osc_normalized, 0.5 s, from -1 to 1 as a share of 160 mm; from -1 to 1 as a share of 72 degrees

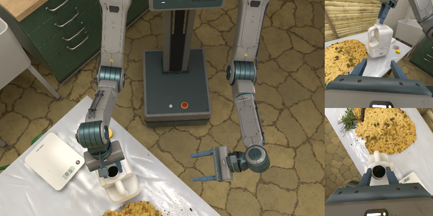R 737 -290 302, 33 11 -94, 31 -95 0, 42. L 729 -11 257, 0 -90 -43, -100 0 0, 70. Camera 910 -131 1267, -37 2 -93, 5 100 0

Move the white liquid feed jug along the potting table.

[-0.065, 0.071, 0.001, 0.037, -0.012, 0.266, 0.42, 0.000, 0.000, 0.000, 0.000, 0.000, 0.000, -0.27]
